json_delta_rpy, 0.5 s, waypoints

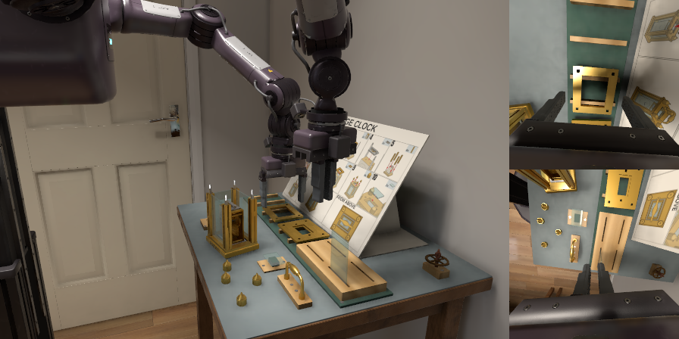R 484 -185 180, 0 0 -100, 97 25 0, 12. L 530 108 55, 0 0 -100, 100 1 0, 98. Base. Camera 168 -739 411, 30 91 -28, 95 -32 0

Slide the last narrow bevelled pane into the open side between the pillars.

{"right": {"position": {"x": 23.2, "y": -37.4, "z": -35.8}, "rotation": {"roll": -0.2, "pitch": 0.0, "yaw": -13.4}}, "left": {"position": {"x": 0.1, "y": 0.5, "z": 0.5}, "rotation": {"roll": -0.1, "pitch": -0.1, "yaw": 0.0}}, "base": {"forward": -0.1, "left": -0.1, "turn_left": 0.0}}
